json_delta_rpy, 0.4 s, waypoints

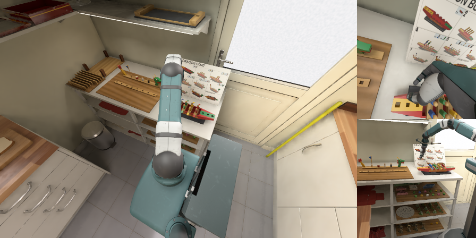R 353 -591 980, 34 45 -83, -40 -73 -56, 14, tips 15 27 124, 15 67 125, 6 44 74. Base. Head -65 55. Camera -30 108 1670, 24 -52 -82, -91 -42 0

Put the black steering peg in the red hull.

{"arm": {"position": {"x": 35.3, "y": -14.4, "z": -2.5}, "rotation": {"roll": -13.6, "pitch": 4.6, "yaw": 33.2}, "grip": 0.15, "thumb": {"thumb_x": 0.1, "thumb_y": -0.1, "thumb_z": 0.0}, "index": {"index_x": -0.1, "index_y": 0.3, "index_z": 0.0}, "middle": {"middle_x": 0.0, "middle_y": 0.0, "middle_z": -0.2}}, "base": {"forward": -0.1, "left": 0.0, "turn_left": 0.0}}
